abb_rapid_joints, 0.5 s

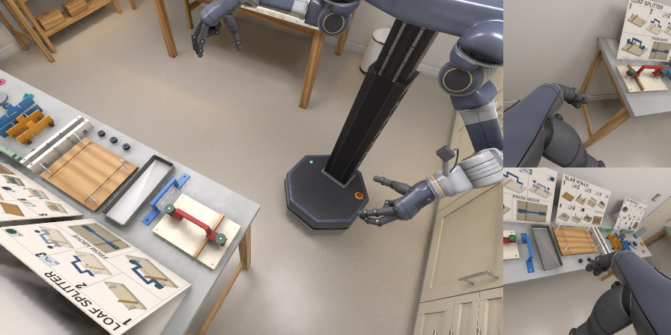R joints 61 100 -50 98 69 -108 59, 487 -327 417, 6 4 -100, 86 -51 4, 96, tips 15 -10 124, 23 102 125, 6 104 125, -10 40 66, -22 39 60. L joints 83 48 -70 114 73 -73 52, 460 221 217, 7 -76 -64, -95 -25 20, 96, tips 15 10 124, 23 -102 125, 6 -104 125, -10 -40 66, -21 -39 60. Torso joints 625. Base. Camera 914 207 847, -40 -38 -84, -69 72 1
T_ROB_R: MoveAbsJ [61.0,99.5,-50.3,97.6,68.6,-108.2,59.0], vmax, fine, tool0;
T_ROB_R: g_MoveTo 96.0;
T_ROB_R: Set_thumb [15.1,-10.5,123.5];
T_ROB_R: Set_index [23.2,102.2,125.1];
T_ROB_R: Set_middle [5.9,104.3,125.4];
T_ROB_R: Set_ring [-9.8,40.0,66.0];
T_ROB_R: Set_little [-21.5,39.3,59.6];
T_ROB_L: MoveAbsJ [83.2,48.4,-69.8,113.5,73.3,-72.5,51.6], vmax, fine, tool0;
T_ROB_L: g_MoveTo 96.0;
T_ROB_L: Set_thumb [15.1,10.5,123.5];
T_ROB_L: Set_index [23.2,-102.2,125.1];
T_ROB_L: Set_middle [6.0,-104.2,125.3];
T_ROB_L: Set_ring [-10.0,-40.5,65.9];
T_ROB_L: Set_little [-21.2,-38.7,59.9];
Set_torso [625.4];
Set_base [0.0,0.0,0.0];

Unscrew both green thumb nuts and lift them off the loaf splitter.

T_ROB_R: MoveAbsJ [68.3,88.0,-54.4,106.9,74.5,-95.5,65.2], vmax, fine, tool0;
T_ROB_R: g_MoveTo 50.4;
T_ROB_R: Set_thumb [15.0,14.8,124.4];
T_ROB_R: Set_index [24.0,76.3,125.3];
T_ROB_R: Set_middle [5.8,79.8,125.3];
T_ROB_R: Set_ring [-9.8,39.9,65.9];
T_ROB_R: Set_little [-21.2,39.5,59.6];
T_ROB_L: MoveAbsJ [83.2,48.3,-69.9,113.4,73.2,-72.5,51.4], vmax, fine, tool0;
T_ROB_L: g_MoveTo 50.3;
T_ROB_L: Set_thumb [15.1,-14.8,124.4];
T_ROB_L: Set_index [24.0,-76.3,125.3];
T_ROB_L: Set_middle [5.9,-79.7,125.3];
T_ROB_L: Set_ring [-10.1,-40.6,65.7];
T_ROB_L: Set_little [-21.4,-38.8,60.3];
